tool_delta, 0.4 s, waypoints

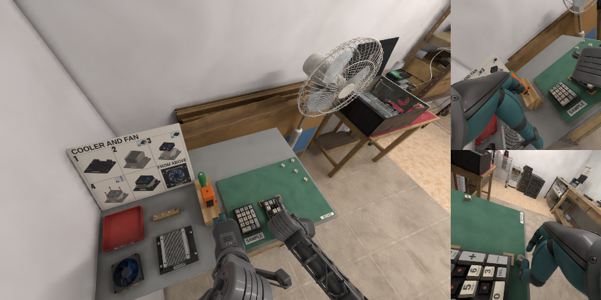R 284 770 178, 1 99 14, 100 0 -3, 9, tips 17 30 106, 17 65 108, 7 43 75, -10 41 66. L 16 551 88, 0 100 0, 23 0 -97, 96, tips 15 12 123, 21 -106 124, 4 -106 125, -13 -107 122. Base. Camera 799, 0 81 59, 100 0 0

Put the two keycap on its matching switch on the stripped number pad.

R501502518500500499501t500500500i500500500m500500500r500500500 L500500500
